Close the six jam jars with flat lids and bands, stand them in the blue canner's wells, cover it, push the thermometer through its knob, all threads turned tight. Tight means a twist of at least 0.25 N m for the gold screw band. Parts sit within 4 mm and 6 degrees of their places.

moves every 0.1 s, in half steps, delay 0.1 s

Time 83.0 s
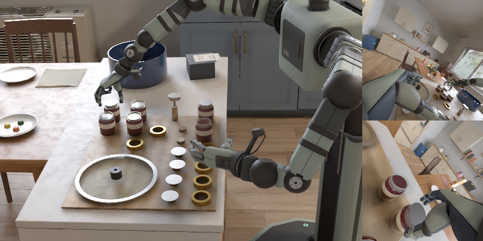C530 R422725686496600498403496475066t512500605i520578605m505578605r492534555e505637708 L510684545489514598599500511081t513510603i518411604m503411605r489410602e583635516

R504484500
R513474491
R528470477
R553472449e510460508
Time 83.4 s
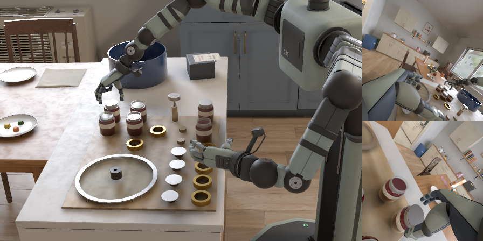C530 R424720684496600498403495475066t512500605i520578605m505578605r492534555e506632709 L510684545489514598599500511081t513510603i518411604m503411605r489410602e583635516

R578482426
R595490410
R601496402500500500500
R602506401
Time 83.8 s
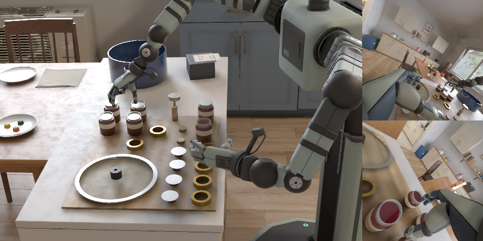C530 R442718666496600498403495475066t512500605i520578605m505578605r492534555e508623708 L510684545489514598599500511081t513510603i518411604m503411605r489410602e583635516

R601516402501500502500 L501498502
R599526403
R601534402
R602538403e486526409
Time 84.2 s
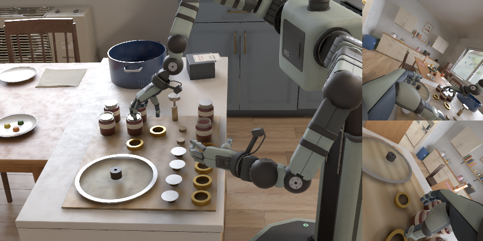C530 R463723645495600498403494475066t512500605i520578605m505578605r492534555e506621694 L510684545489514598599500511081t513510603i518411604m503411605r489410602e583635516

R598538405498500501500
R589538414
R578536426
R556530450
